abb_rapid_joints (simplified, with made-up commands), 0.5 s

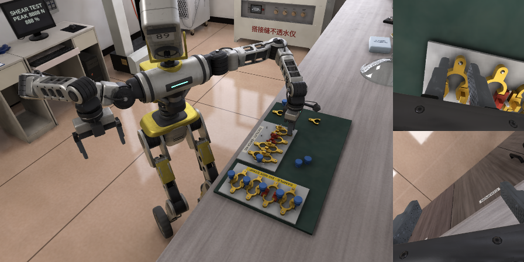R joints 12 115 13 117 -56 100 -150, 292 -362 297, 0 0 -100, 0 100 0, 110. L joints 91 85 -102 112 -94 80 56, 354 404 50, 0 0 -100, 47 -88 0, 27. Torso joints 360. Base. Camera 1043 -392 881, -70 34 -63, 49 87 -8
T_ROB_R: MoveAbsJ [12.4,115.0,12.9,117.3,-55.9,100.0,-149.5], v10, fine, tool0;
T_ROB_R: g_MoveTo 110.0;
T_ROB_L: MoveAbsJ [91.1,85.3,-102.0,112.4,-93.9,80.0,55.7], v10, fine, tool0;
T_ROB_L: g_MoveTo 27.2;
Set_torso [360.1];
Set_base [0.0,0.0,0.0];

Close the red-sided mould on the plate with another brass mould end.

T_ROB_L: MoveAbsJ [89.5,93.5,-98.6,98.7,-91.4,81.1,32.7], v300, fine, tool0;
